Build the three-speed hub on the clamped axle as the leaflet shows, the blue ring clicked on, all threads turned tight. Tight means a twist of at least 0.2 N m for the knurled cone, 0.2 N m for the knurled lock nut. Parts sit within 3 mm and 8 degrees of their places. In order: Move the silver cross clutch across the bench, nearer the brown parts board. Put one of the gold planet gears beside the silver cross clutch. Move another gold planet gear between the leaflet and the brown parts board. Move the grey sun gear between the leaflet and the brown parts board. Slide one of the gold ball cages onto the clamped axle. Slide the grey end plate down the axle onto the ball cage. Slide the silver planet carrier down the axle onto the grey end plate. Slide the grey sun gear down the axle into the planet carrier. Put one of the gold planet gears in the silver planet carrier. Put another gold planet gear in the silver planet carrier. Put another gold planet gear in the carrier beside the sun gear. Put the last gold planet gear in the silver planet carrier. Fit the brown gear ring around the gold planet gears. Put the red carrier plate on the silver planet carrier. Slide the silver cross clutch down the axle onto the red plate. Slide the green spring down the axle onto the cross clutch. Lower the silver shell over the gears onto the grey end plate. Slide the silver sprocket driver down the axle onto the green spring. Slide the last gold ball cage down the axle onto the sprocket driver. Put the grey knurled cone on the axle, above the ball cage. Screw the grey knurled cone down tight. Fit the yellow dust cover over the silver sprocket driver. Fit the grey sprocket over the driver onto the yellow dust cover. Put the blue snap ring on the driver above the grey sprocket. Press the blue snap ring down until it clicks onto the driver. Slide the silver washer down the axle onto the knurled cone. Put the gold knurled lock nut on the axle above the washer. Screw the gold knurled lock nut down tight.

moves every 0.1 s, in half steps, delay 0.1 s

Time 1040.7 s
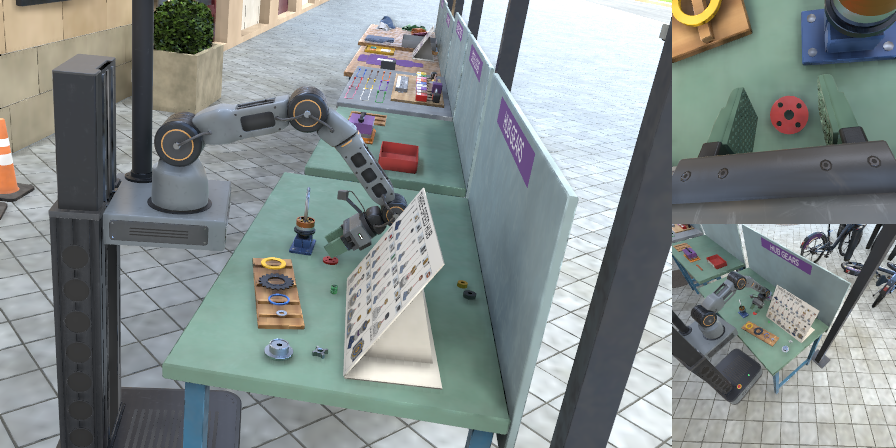C522 R515682661421562502502500600056e493592658

hold
R500498500
hold
hold
R498510499
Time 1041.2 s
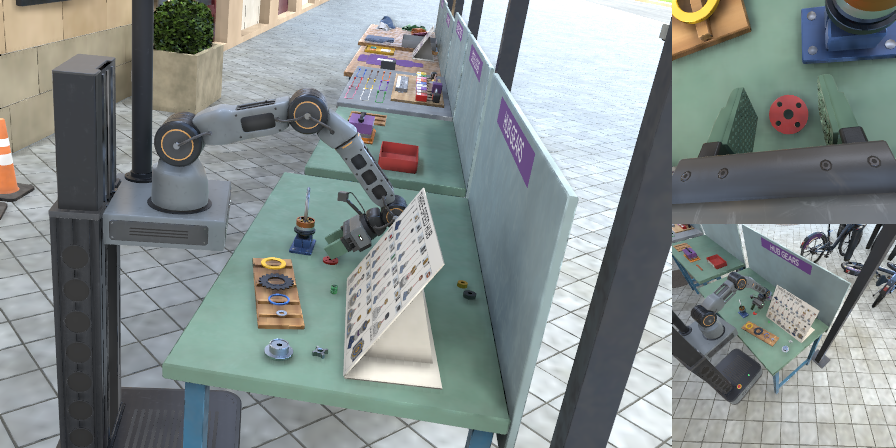C522 R515683661421562502502500600056e493593659

R497522498
R498526499500502500500
R498520499
R500510500
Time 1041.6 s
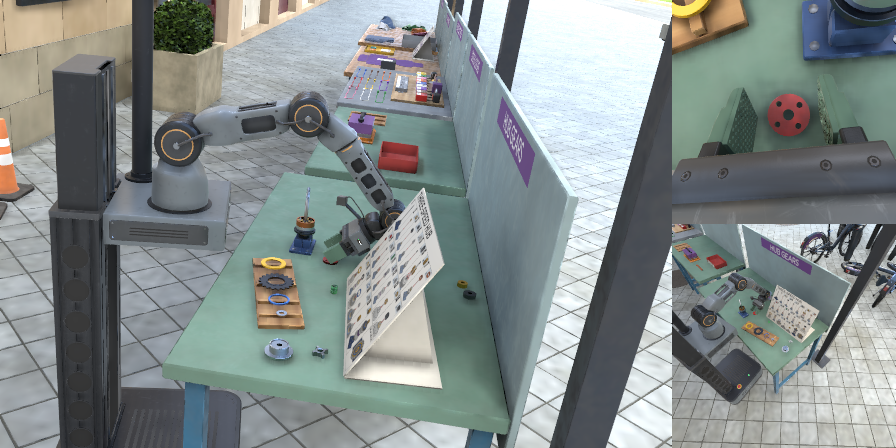C522 R514687661421562502503500600056e494595658

R500504500
hold
R500500500500500500495
hold
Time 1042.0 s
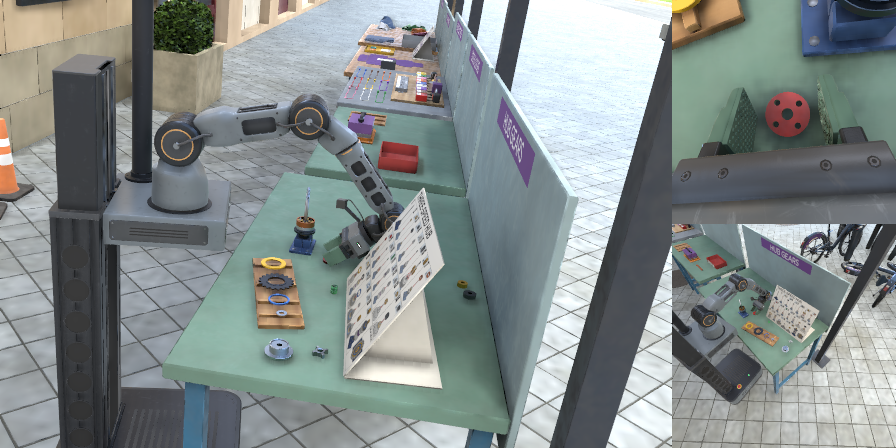C522 R514687661421562502503500600056e494596658

hold
R500500500500500500495
hold
R500500500500500500495
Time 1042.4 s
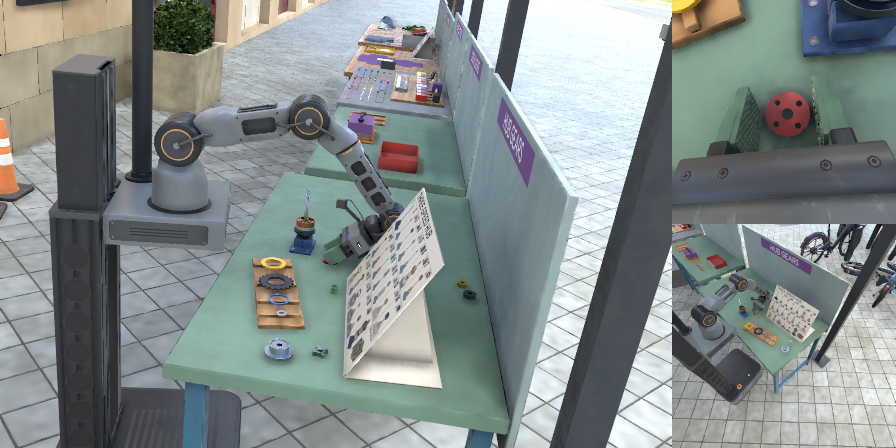C522 R514687661421562502503500600047e494596658

hold
R498500499500500500495
hold
hold
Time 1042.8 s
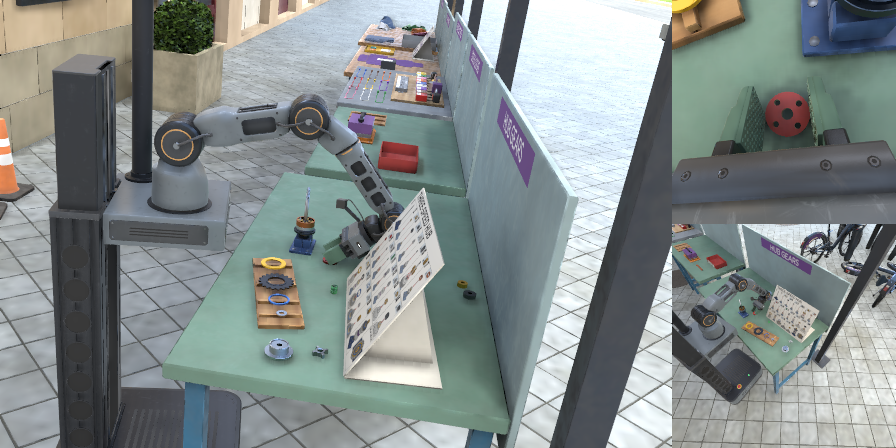C522 R514687661421562502503500600040e494596658

hold
R500500500500500500495
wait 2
R502484501
R502466504500498500500
R502446511500490500500
